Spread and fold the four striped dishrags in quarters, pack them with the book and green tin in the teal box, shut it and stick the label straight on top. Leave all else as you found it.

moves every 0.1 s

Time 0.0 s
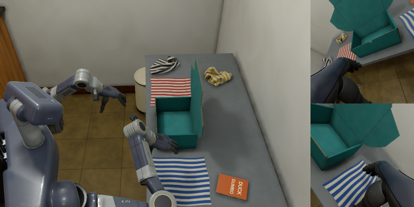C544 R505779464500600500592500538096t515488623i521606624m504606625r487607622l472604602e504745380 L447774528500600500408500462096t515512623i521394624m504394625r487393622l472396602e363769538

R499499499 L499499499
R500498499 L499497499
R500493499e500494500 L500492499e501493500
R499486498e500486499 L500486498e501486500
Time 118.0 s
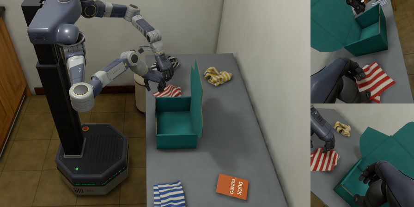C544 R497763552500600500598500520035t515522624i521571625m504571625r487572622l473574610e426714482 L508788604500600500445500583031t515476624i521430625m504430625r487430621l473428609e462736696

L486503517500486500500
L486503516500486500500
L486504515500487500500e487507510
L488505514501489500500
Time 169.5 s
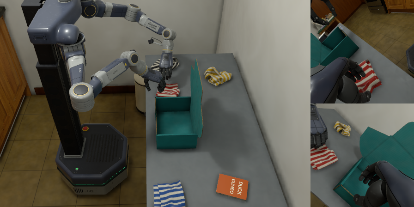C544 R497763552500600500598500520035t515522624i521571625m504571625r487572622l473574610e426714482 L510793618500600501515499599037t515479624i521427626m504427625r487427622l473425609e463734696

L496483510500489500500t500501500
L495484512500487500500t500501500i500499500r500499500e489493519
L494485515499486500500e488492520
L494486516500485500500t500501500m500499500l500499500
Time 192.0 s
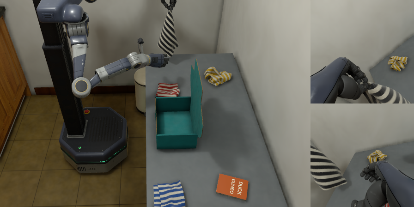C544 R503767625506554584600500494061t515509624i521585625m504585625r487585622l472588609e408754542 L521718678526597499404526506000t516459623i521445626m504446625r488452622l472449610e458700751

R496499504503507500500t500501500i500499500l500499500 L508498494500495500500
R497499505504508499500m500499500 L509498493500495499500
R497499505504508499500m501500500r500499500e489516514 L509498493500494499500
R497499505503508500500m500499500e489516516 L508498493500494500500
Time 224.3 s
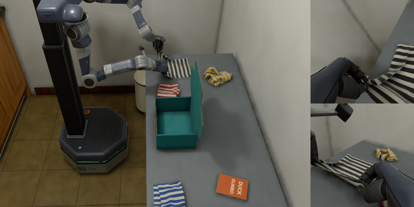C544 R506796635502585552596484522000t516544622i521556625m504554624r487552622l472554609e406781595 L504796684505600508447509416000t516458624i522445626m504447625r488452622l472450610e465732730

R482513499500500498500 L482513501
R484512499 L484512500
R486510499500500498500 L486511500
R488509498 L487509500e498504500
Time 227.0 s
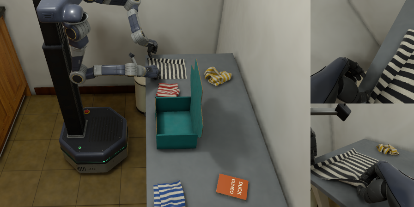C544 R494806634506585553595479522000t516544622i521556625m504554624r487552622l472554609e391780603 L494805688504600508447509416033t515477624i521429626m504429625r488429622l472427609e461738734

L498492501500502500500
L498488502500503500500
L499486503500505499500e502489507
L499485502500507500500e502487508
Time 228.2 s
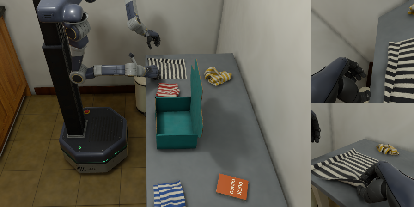C544 R494805634506585553595479522000t516544622i521556625m504554624r487552622l472554609e391780603 L497790689506600504415507447033t515477624i521429626m504429625r488429622l472427609e459723746

L507493499499516501500
L507494499500516501500e494485513
L507495500500516500500e494483512
L507497500499515500500
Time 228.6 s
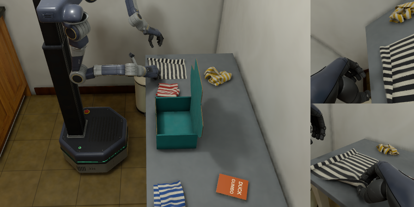C544 R494806634506585553595479522000t516544622i521556625m504554624r487552622l472554609e391780603 L500788689506600502405506470033t515477624i521429626m504429625r488429622l472427609e457716752

L506497499499515501500
L506498499500515501500
L506499499500515501500
L506500498500514501500
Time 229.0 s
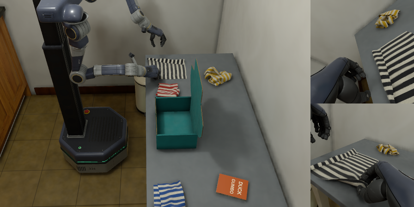C544 R494805634506585553595479522000t516544622i521556625m504554624r487552622l472554609e391780603 L503788688504600501400504492033t515477624i521429626m504429625r488429622l472427609e453712757

L507499497500514501500e497487505
L507499496500515501500
L507499496500514501500
L506499496500513501500
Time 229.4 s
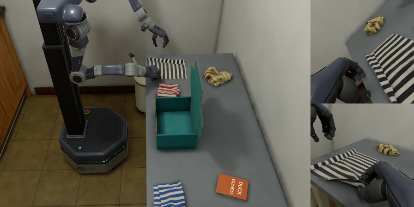C544 R494805634506585553595479522000t516544622i521556625m504554624r487552622l472554609e391780603 L507788686503600500401502514033t515477624i521429626m504429625r488429622l472427609e452707758

L505499496500512501500
L505500497500510502500
L504500497500508501500e503489497
L503499497500506500500e503490497
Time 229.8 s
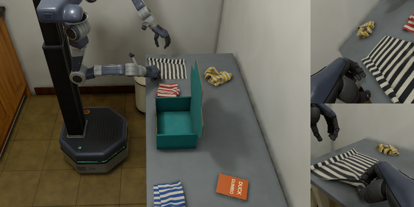C544 R494805634506585553595479522000t516544622i521556625m504554624r487552622l472554609e391780603 L509788685501600500404501529033t515477624i521429626m504429625r488429622l472427609e453703757

L501499498500505501500
L500499499
hold
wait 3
L499499499
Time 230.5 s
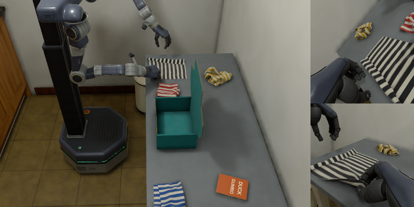C544 R494806634506585553595479522000t516544622i521556625m504554624r487552622l472554609e390780603 L510788685500600500405500532033t515477624i521429626m504429625r488429622l472427609e453701757

L499500498
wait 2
L499499500
hold
Rt500505498i500493498
R498499500t500499500i500498499m500502500r500504500l500504500
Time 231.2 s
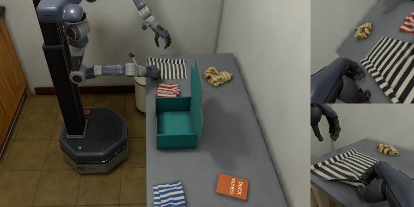C544 R494805634506585553595479522000t516544622i521556625m504554624r487552622l472554609e390780603 L510788685500600500405500532033t515477624i521429626m504429625r488429622l472427609e454701757

R496498500t499488502i500506500m500509501r500508499l500510500
R496497499t499486502i500509500m500510501r500513500l500509500
R496498499t499487502i500509501m500508501r500509500l500509500
R496498499t500490501i500508501m500507501r500510501l500509500
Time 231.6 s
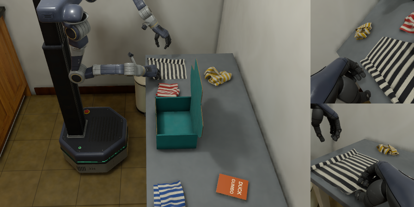C544 R493805635506585553595479522020t515529624i521565625m504565625r487564621l472565609e389780604 L510788685500600500405500532033t515477624i521429626m504429625r488429622l472427609e454701757

R497498499t500493500i500506500m500506500r500507500l500509500
R497498499t500493500i500506500m500507500r500508500l500508500
R497498500t500495500
hold
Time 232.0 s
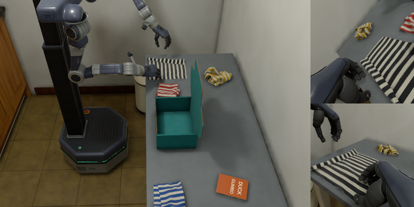C544 R492804634506585553595479522035t515522624i521572626m504572625r487573622l472574609e388779604 L510788685500600500405500532033t515477624i521429626m504429625r488429622l472427609e454701757

Ri500501500
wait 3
R497497498 L500499500t500502500i500498500m500499500r500498500l500498500
R495493498499500500500 Lt500504500i500496500m500497500r500497500l500496500
R493489497497501500500 L501499499t500505500i500495500m500496500r500496500l500495500
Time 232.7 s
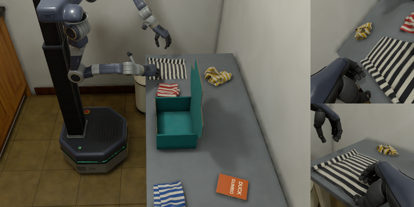C544 R491803634506585552595480522036t515521624i521572626m504573625r487573622l472575609e388779605 L510788685500600500405500532036t515479624i521427626m504428626r488427622l472425609e454701757

R492486497497501500500i500501500l500501500 L502499499t500503500i500497500l500497500
R493484497496500500500 L503499500t500507500i500494500m500493500r500493500l500494500
R495483497494500500500t500499500m500501500 L504499500t500503500i500497500m500497500r500497500l500498500
R498485499493501501500 L504500500500501499500t500509500i500492500m500492500r500492500l501493500
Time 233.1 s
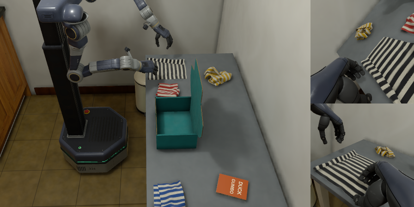C544 R488796633506588546596481523037t515521624i521573626m504573625r487573622l472575609e387779605 L512788685500600500405500532049t515485624i521421626m504421626r487421622l472419609e454701756

R502487501493501501500i500501500r500501500l500501500 L504500500t500503500i500497500m500498500r500497500l501497500
R509489503492502501500 L504499500t501509500i500491500m500491500r500491500l501492500
R515490503491502502500t500499500m500501500r500502500l500502500 L504499499t501503500i500497500m500497500r500497500l500497500
R519491504490502502500r500501500 L504499499t500509500i500491500m500491500r500491500l500493498
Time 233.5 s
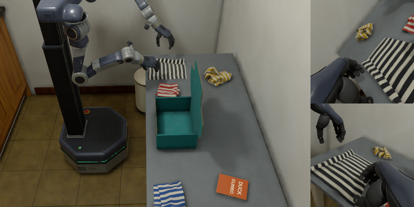C544 R492791633505594535597487522039t515520624i521574626m504574625r487574622l472576609e395781600 L514788685501600500405500533064t515492625i521414626m504414626r487413622l473411609e455701755

R522493504490503502500t500498500i500501500m500501500r500501500 L504500500t500504500i500496500m500496500r500496500l500497499
R523495504490503501500m500501500 L504499500t500509500i500492500m500491500r500492500l500492497
R521496505491502501500 L503499500t500505500i500496500m500495500r500496500l500496499
R518499505492502501500e532495490 L502499500t500507500i500493500m500493500r500493500l500495498
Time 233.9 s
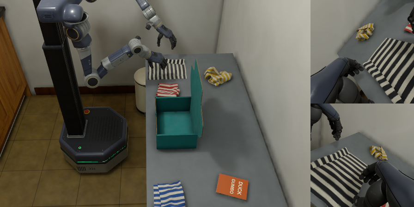C544 R502789635503598520598493520041t514519624i521575626m504575626r487575622l472577609e412780594 L516788685500600500405500533080t515501625i521406626m503406626r487406622l473404606e455701755

R516502504493502500500r500501500e526495492 L502500500t500505500m501495500r500495500l500496498
R515506503493502500500 L502500500t500505500i500495500m501494500r500494500l500496498
R514509503494501500500 L502501499t500505499i500495499m500495499r500495499l499496498
R513512504495501500500 L502501499t500504499m500496499r500495499l499497498
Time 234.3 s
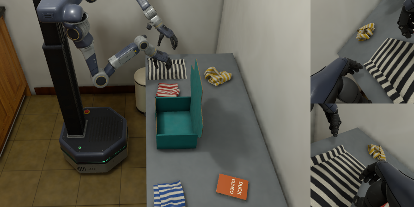C544 R510792636503600509598495518042t514518624i521575626m504575626r487576622l472577609e422778592 L517788685501600500405500532094t515507624i521398626m504399626r487399622l472399604e456701754

R512514503495502499500 L501501500t500504499i500497499m500496500r500495500l500497498
R510513503495501499500 L501501500m500497500r500497500
R508512502497501500500 Lt500502499i500495498m500497500r500498500l500499500
R506510502498500500500 L500500499i500497499
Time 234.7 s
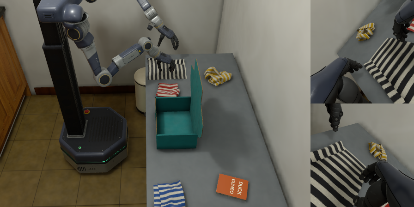C544 R515798637503600502599497516042t514518624i521575626m504575626r487576622l472577609e426777592 L518789685500600500405500533096t515511623i521396625m504395625r487394622l472396602e456702754

R504507501499500499500 Ll500499500
hold
R499501500
hold
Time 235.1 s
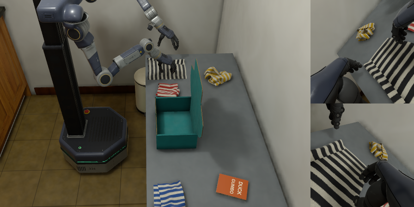C544 R516800637504600501599496516042t514518624i521575626m504575626r487576622l472577609e426776592 L518789685501600500405500533096t515512623i521394624m504394625r487393621l472397603e456702754

hold
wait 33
R499500500499499500500 L500500496500501500500
R499500500499497500500 L500500492500504500500
R499501499500495500500 L501500488500506500500
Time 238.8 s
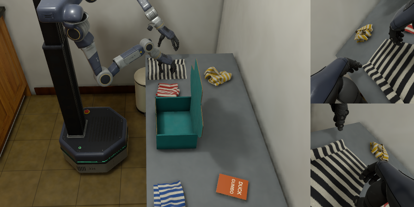C544 R516801638504600500598496519042t514518624i521575626m504575626r487576622l472577609e426776592 L519789683500600500407500536096t515512623i521394624m504394625r487393621l472397603e457702753

R499502499500493500500 L501501484500508500500e508497490
R499503499500492500500 L501503481500509500500e510497487
R500503499500492500500 L502504481500509500500e511500485
R499503500500492500500 L502505481500509500500e510502486
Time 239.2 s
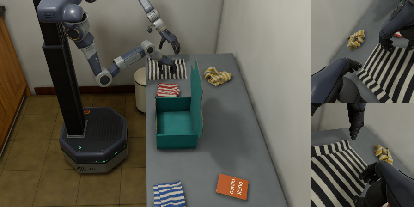C544 R516802637503600501595497531042t514518624i521575626m504575626r487576622l472577609e426776591 L520791675500600500413500549096t515512623i521394624m504394625r487393621l472397603e461701747

R499503500500493500500 L501507482499509500500e509505487
R499504499500494500500 L501508485499508500500e508506488
R499504499500494500500 L501508487500506500500e507506489
R499505500500495500500 L500508488500505500500e506505490
